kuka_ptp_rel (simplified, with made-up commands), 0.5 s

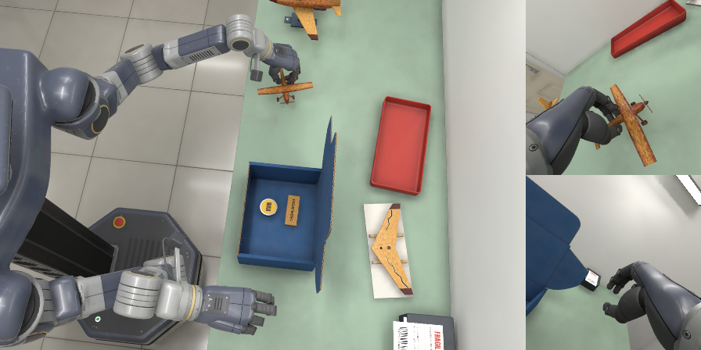R joints -27 57 17 121 -22 -106 -13, 514 -153 303, 47 0 -88, 88 -1 47, 24, tips 15 27 124, 24 67 126, 6 66 125, -10 40 66, -21 39 60. L joints 75 58 -57 84 48 -77 4, 514 492 79, 0 0 -100, -97 -23 0, 9, tips 15 -34 124, 24 -59 125, 6 -58 125, -10 -40 59, -21 -40 53. Torso joints 502. Base. Camera 532 -238 1224, -4 36 -93, 99 10 0

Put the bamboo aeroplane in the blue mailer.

R: PTP_REL {A1 0.01, A2 -0.11, A3 0.06, A4 0.07, A5 0.06, A6 0.05, A7 -0.01}
R: GRIP(23.7)
L: PTP_REL {A1 -2.37, A2 -0.14, A3 -1.91, A4 10.49, A5 -2.38, A6 -3.96, A7 9.23}
L: GRIP(0.0)
L: SET_ring({ring_x -0.9, ring_y -0.7, ring_z -0.8})
